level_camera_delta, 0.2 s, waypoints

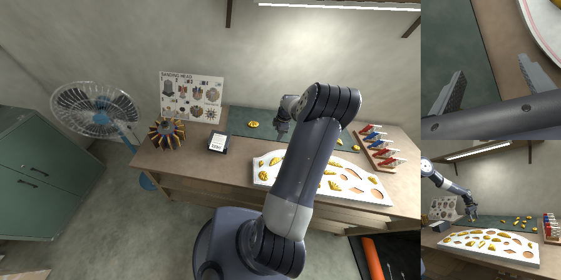R 391 618 527, 14 99 2, -18 5 -98, 72. Base. Camera 707, 0 79 61, 100 0 0

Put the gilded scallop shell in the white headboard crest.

R464502550499484497500 B500500500
